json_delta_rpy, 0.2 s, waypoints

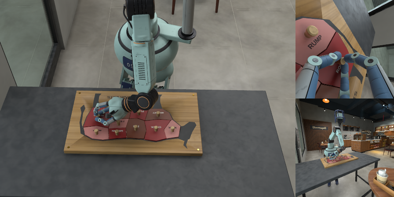R 457 -24 38, 14 -82 -55, -80 -42 43, 12, tips 0 -17 147, 7 3 143, -16 9 147. Base. Camera 1297 482 1194, -64 -22 -74, -32 95 0

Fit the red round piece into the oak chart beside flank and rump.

{"arm": {"position": {"x": -0.9, "y": -0.3, "z": 8.0}, "grip": 0.18, "thumb": {"thumb_x": 0.0, "thumb_y": -7.0, "thumb_z": -1.0}, "index": {"index_x": 8.0, "index_y": 5.0, "index_z": 2.0}, "middle": {"middle_x": -6.0, "middle_y": 3.0, "middle_z": -1.0}}, "base": {"forward": -0.1, "left": 0.2, "turn_left": 0.0}}
